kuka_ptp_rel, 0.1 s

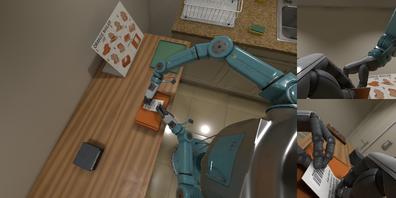R joints 92 30 -124 64 -3 44 78, 542 -113 989, 4 32 -95, 12 94 32, 0, tips 15 43 123, 22 52 126, 4 49 125. L joints 26 0 -75 71 81 62 -35, 466 -116 1000, 83 -51 -22, -41 -29 -87, 0, tips 14 -42 124, 20 -51 125, 4 -56 124. Torso joints 406. Base. Camera 356 122 1762, 24 -30 -92, -87 -48 -7

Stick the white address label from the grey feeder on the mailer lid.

R: PTP_REL {A1 -0.18, A2 -0.15, A3 -0.08, A4 -0.13, A5 -0.08, A6 -0.22, A7 -0.03}
R: SET_thumb({thumb_x 0.6, thumb_y 3.4, thumb_z -1.4})
R: SET_index({index_x -0.2, index_y -2.2, index_z -0.6})
R: SET_middle({middle_x -0.1, middle_y -1.9, middle_z -1.1})
L: PTP_REL {A1 -0.02, A2 0.11, A3 0.02, A4 0.10, A5 0.00, A6 -0.02, A7 0.03}
L: SET_thumb({thumb_x -0.7, thumb_y 3.1, thumb_z 1.0})
L: SET_index({index_x 0.9, index_y -1.4, index_z 1.2})
